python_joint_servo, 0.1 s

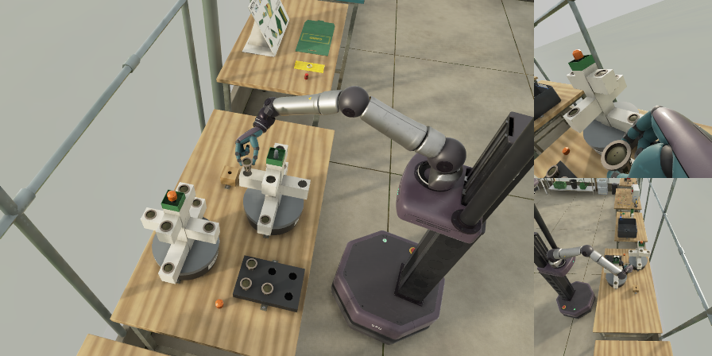R joints -2 71 -14 50 -98 -74 131, 704 173 294, -40 70 -59, 87 50 0, 16, tips 15 25 124, 15 69 126, 7 44 67, -10 41 60, -22 41 54. Torso joints 708. Base. Camera 270 1004 1359, 24 -58 -78, -91 -41 2
arm.servo_j([-0.042, 1.240, -0.241, 0.868, -1.716, -1.292, 2.288])
arm.gripper.move(0.016)
arm.move_thumb(0.015, 0.025, 0.124)
arm.move_index(0.015, 0.069, 0.126)
arm.move_middle(0.007, 0.044, 0.067)
arm.move_ring(-0.010, 0.041, 0.060)
arm.move_little(-0.022, 0.041, 0.054)
torso.move(0.708)
base.move(0.000, 0.000, 0.000)

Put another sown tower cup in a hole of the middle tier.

arm.servo_j([-0.041, 1.250, -0.240, 0.865, -1.714, -1.288, 2.282])
arm.gripper.move(0.001)
arm.move_thumb(0.016, 0.030, 0.123)
arm.move_index(0.015, 0.065, 0.125)
arm.move_ring(-0.010, 0.041, 0.061)
arm.move_little(-0.021, 0.041, 0.054)
